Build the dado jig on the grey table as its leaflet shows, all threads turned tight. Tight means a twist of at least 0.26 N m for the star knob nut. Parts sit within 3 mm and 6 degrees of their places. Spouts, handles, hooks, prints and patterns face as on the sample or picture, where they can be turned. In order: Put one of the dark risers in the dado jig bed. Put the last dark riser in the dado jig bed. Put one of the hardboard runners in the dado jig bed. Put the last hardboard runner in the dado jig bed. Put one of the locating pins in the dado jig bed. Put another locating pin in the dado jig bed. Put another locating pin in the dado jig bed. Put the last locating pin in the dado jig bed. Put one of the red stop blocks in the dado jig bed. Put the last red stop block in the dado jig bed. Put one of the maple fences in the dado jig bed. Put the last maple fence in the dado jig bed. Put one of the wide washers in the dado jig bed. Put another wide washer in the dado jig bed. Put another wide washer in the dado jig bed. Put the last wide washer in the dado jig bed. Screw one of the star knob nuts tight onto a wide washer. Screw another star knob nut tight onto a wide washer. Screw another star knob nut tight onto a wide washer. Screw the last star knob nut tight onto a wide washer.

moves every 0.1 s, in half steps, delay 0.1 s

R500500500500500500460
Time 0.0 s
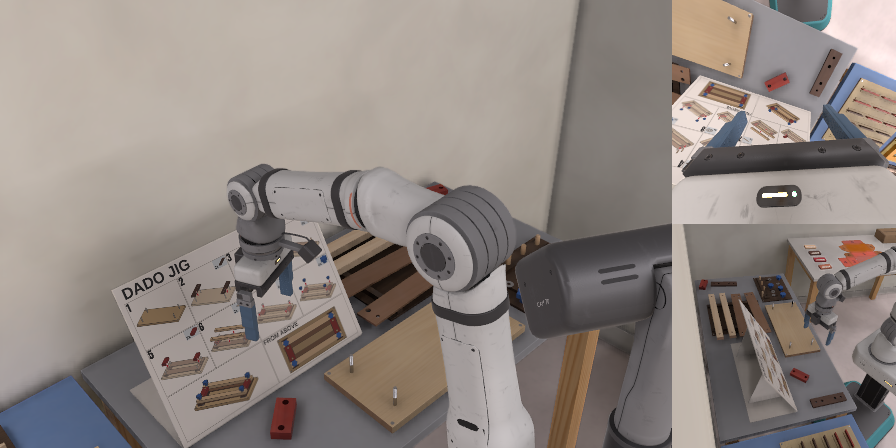C533 R466695483500600500461500408110e530615421

R512496507500502502460
R531488515502504504460
R557478527504508506460
R576472538504510508468
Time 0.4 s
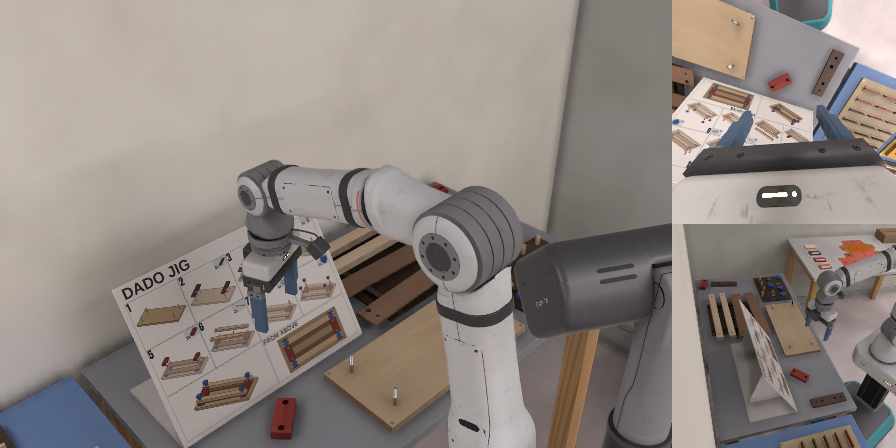C533 R470693485499600501459500409088e532615420

R586470544504512508500
R590470546506512508500
R590468544506512508500
R590468544506512508500
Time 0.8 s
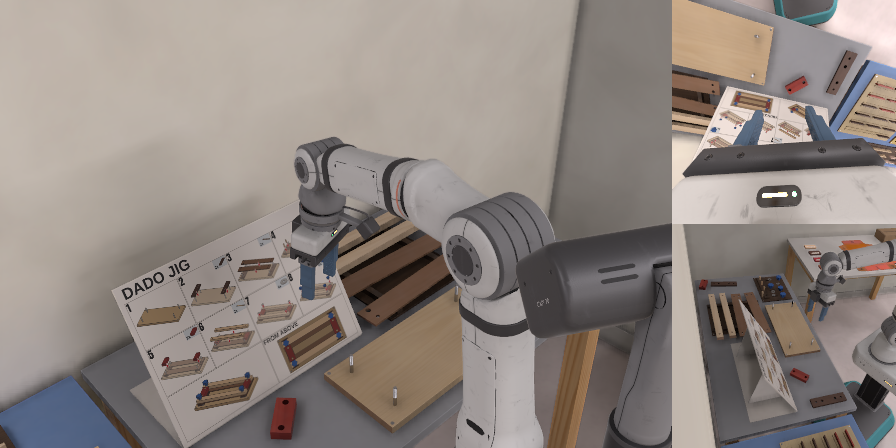C533 R488687494492600504451500413060e539614414

R588468544506514508500
R588468546508514506500
R588468546508512506500
R588470546506512506500
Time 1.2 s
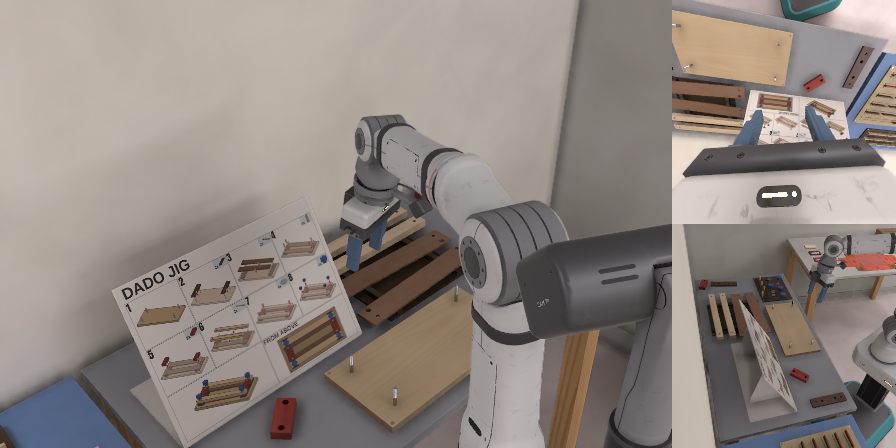C533 R507680504486599510443500418060e543614411

R590470544506512508500
R590468544508512508500
R590468544508512506500
R588470546506514506500
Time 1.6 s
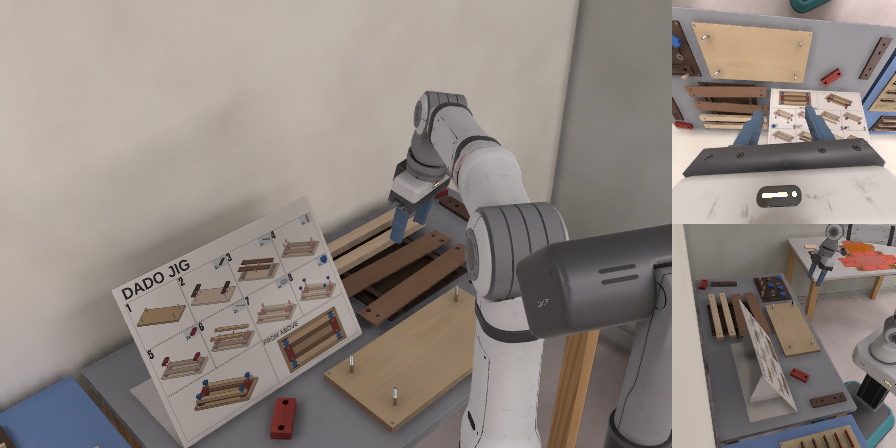C533 R526673513481597515436500423060e544614412

R588470548508514506500
R590470546508512506500
R580472538508510504500
R563478533506510504500
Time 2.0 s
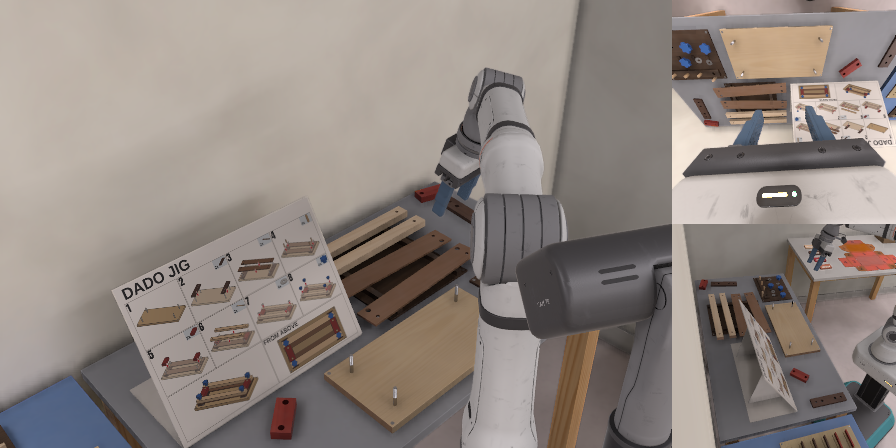C533 R544667523477595522430500429060e545614417

R537486520
R516494509
hold
hold
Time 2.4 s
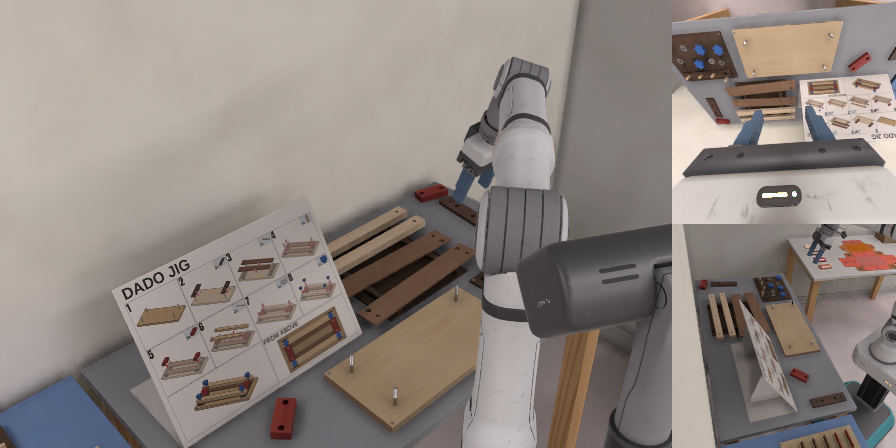C533 R551664526477594524427500431060e547615421

hold
B500500505
B500500512
B500500523
B500500535
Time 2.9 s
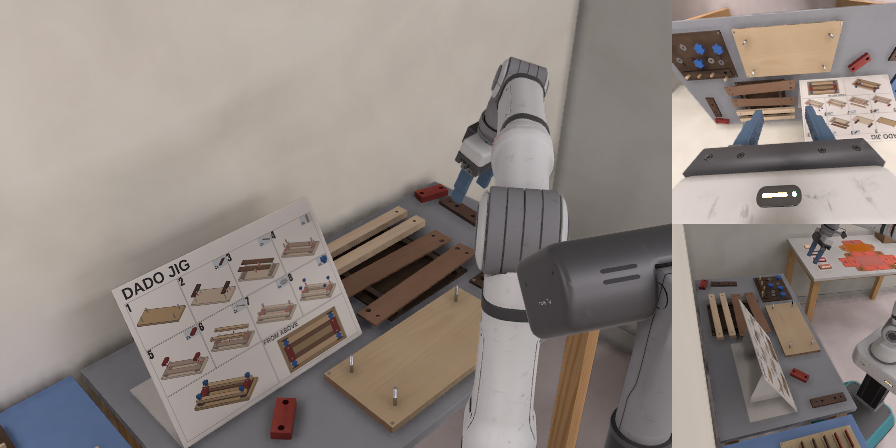C533 R550664526477594524428500431060e547615421

R498500500 B500500546
B500500556
R498500500 B500500566
B500500576
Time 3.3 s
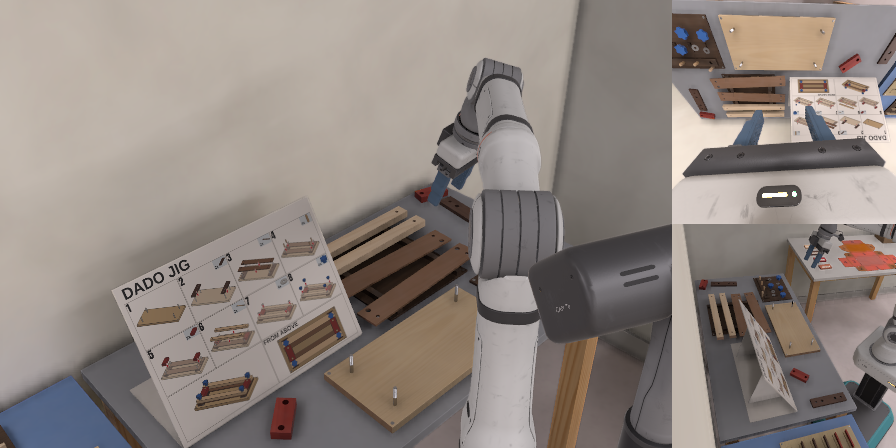C533 R540664525475594522433500425060e545615420

B500499585
R498500498 B499499594
B500499601
B500498608
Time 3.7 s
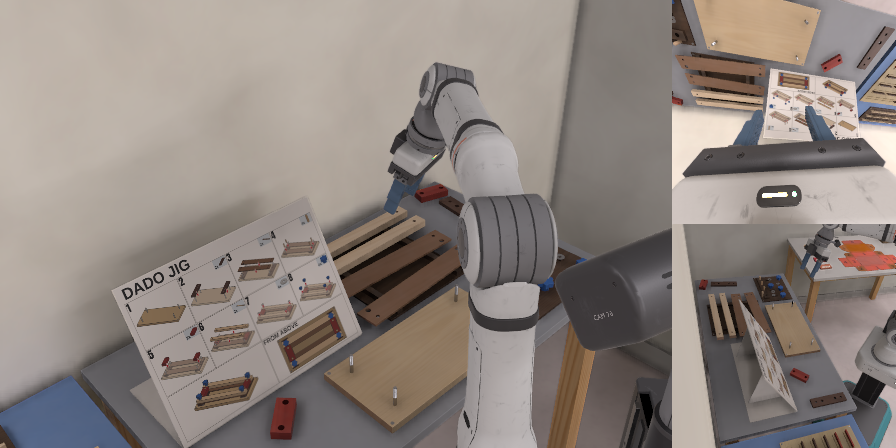C533 R517665519471594517448500414060e542615418

B500498613
B499497617
B500498621
B500496622
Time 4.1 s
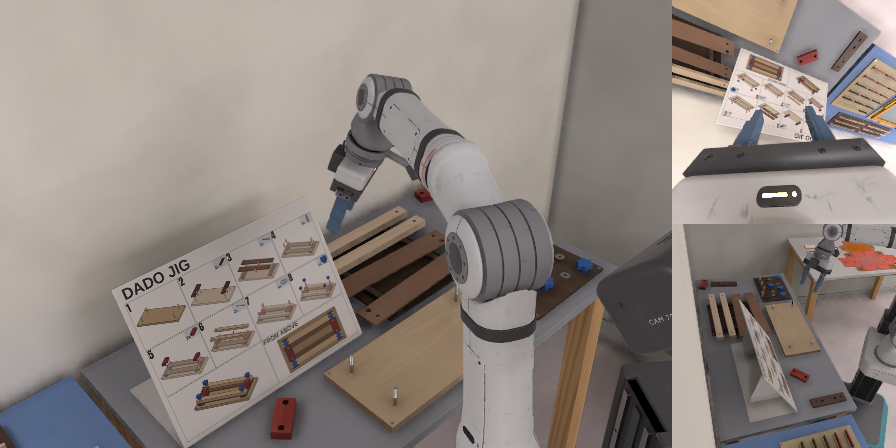C533 R491665506468594510470500405060e539615413

B500495622
R502502504 B501496623
B502496621
B499492613
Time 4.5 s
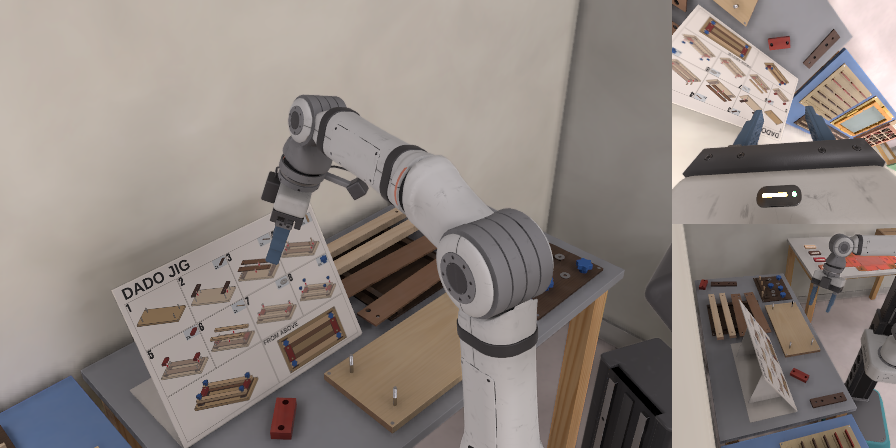C533 R466665484467594502495500400060e537615407

B500493606
B504497597
B503493592
R502502510 B502491585
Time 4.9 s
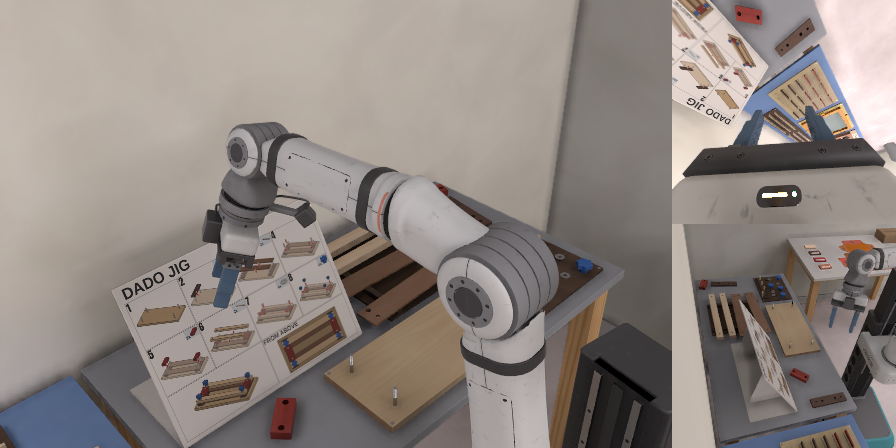C533 R450664458467594494520501402060e537615401

B504494576
B503493572
R500498500 B501490563
B502492555
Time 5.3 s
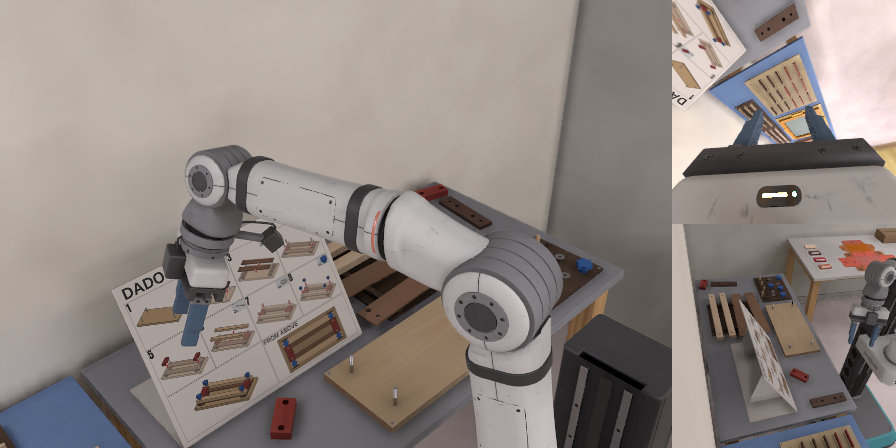C533 R442664441468594489534501406060e537614398

B502492546
B501491537
R500502508 B501491527
B500491517
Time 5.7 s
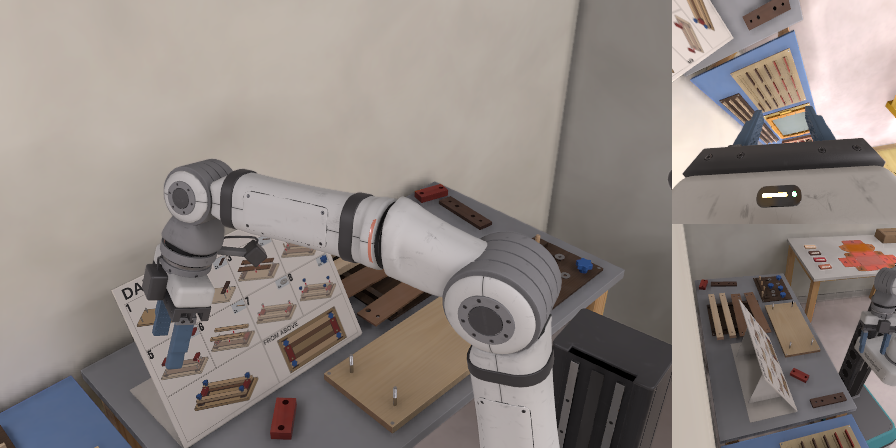C533 R438665431470594485544500410060e537615396

B496491512
R502500502 B490491507
B485492501
B479492495
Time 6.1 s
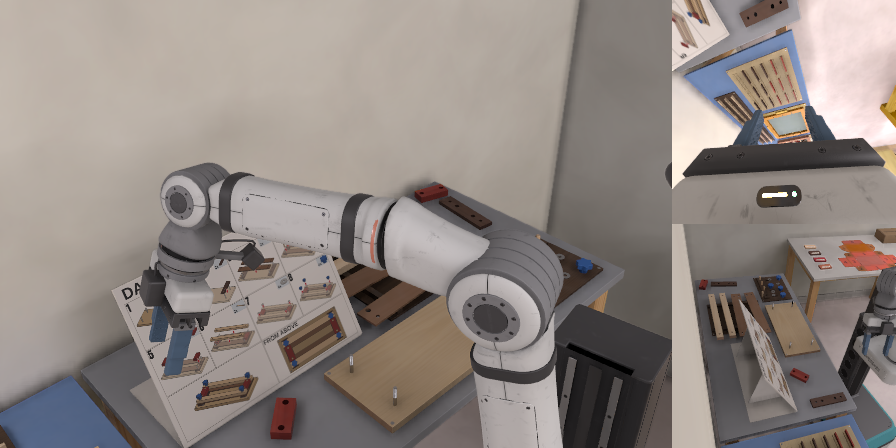C533 R439665429470594484547500412060e538615396

B473492491
B467493486
B462494484
B458495483
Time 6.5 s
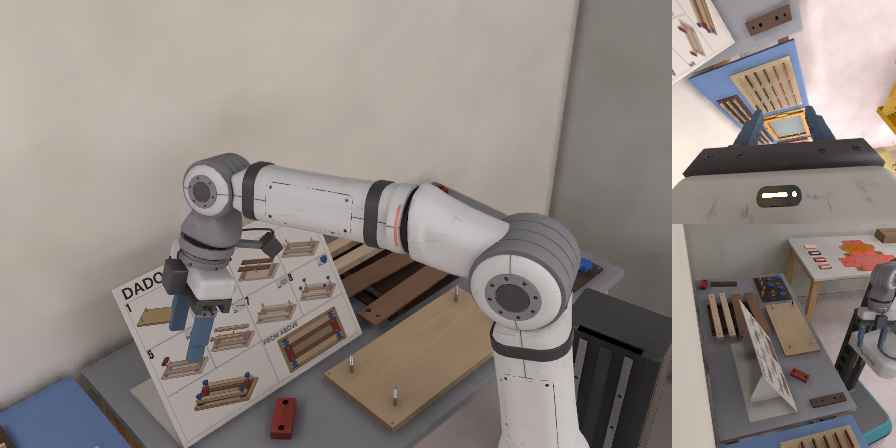C533 R445665436471594484549500413060e545615404

B455495483
B451496483
B448497483
B446497483
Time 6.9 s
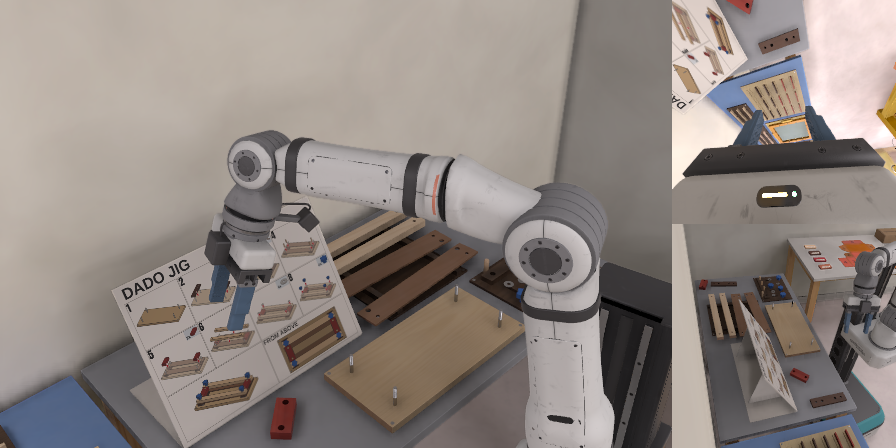C533 R455665449471594484549500413060e556615419

B444498483
B443499483
B443500483
B443500483
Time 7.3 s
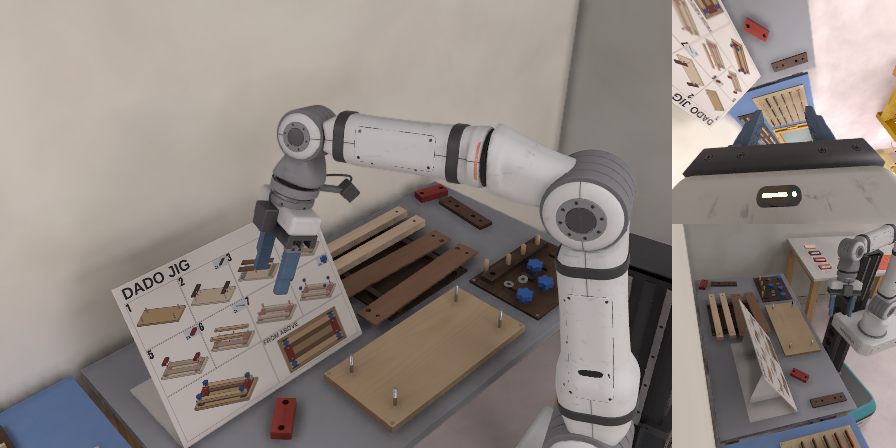C533 R471665470471594484549500413060e570615438

B444501484
B446502484
B449502485
B451503487
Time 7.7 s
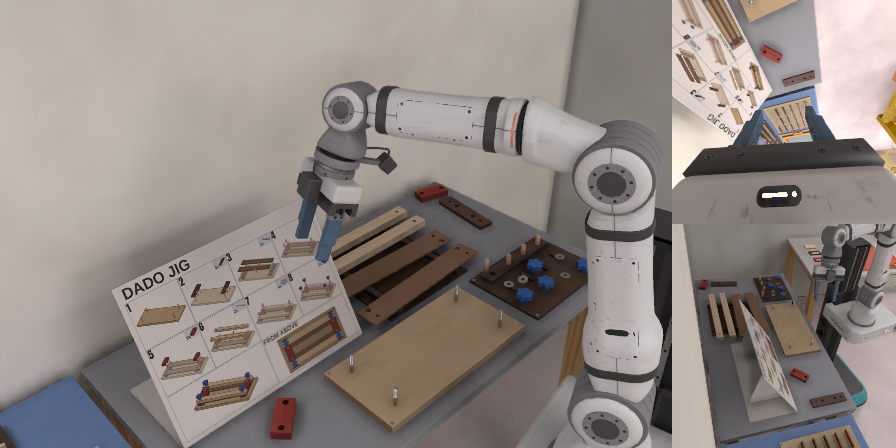C533 R486665490470594484548500412060e584615456

B454503489
B458503492
B463504495
B468504497
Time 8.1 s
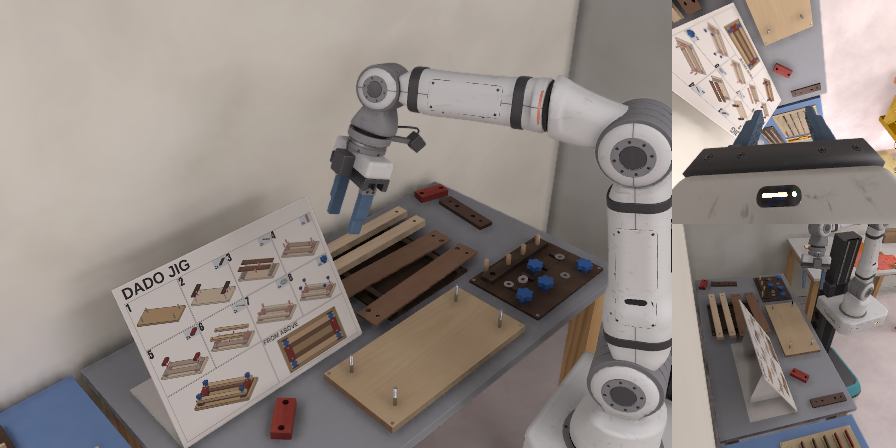C533 R498665507470594484546500411060e596615472

B473504500
B479504503
B484504505
B490504505
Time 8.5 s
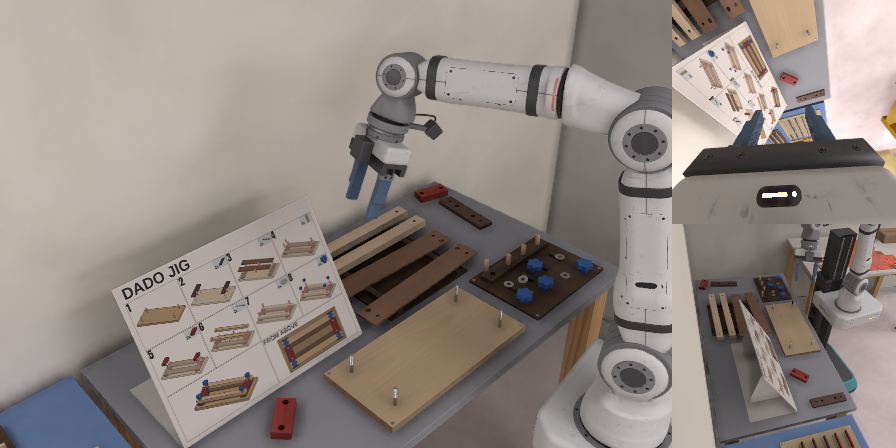C533 R505665517470594485545500411060e603615482

hold
B499504499
B500504488
B500504472
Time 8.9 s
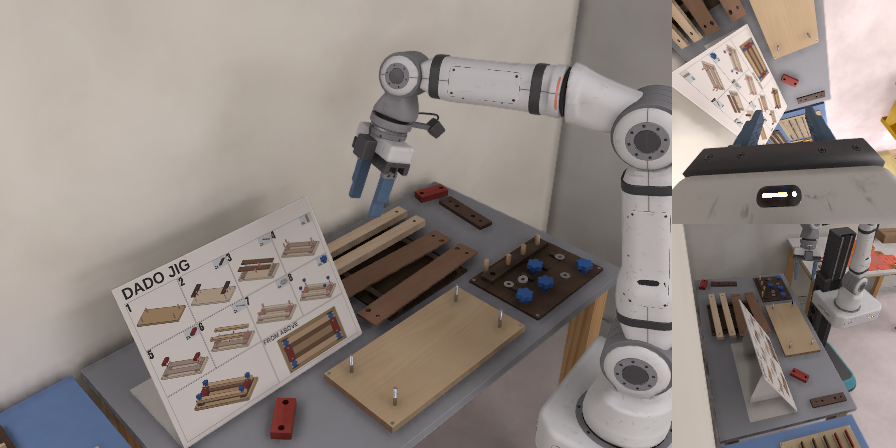C533 R506665518470594485545500411060e605615484

R502500504 B500504452
R500500504 B501504435
R500500504500502500500 B501504422
B501505410
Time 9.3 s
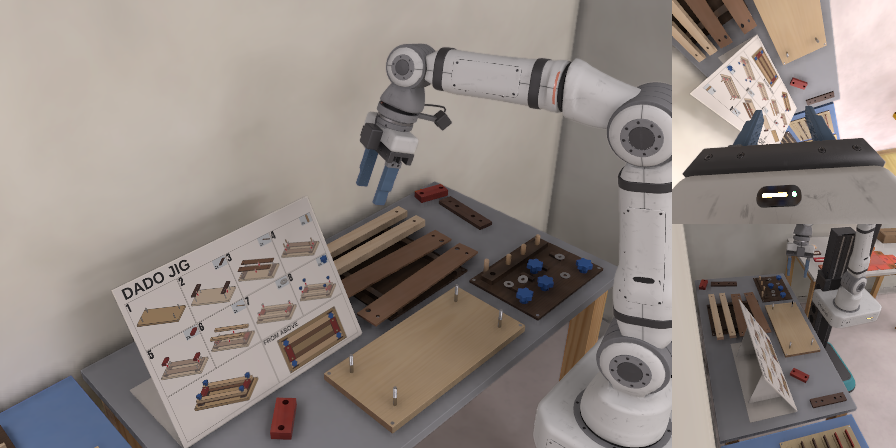C533 R509665530469594488537500407060e605615486

B501505400
B502504394
R498502502 B502505388
B501507388
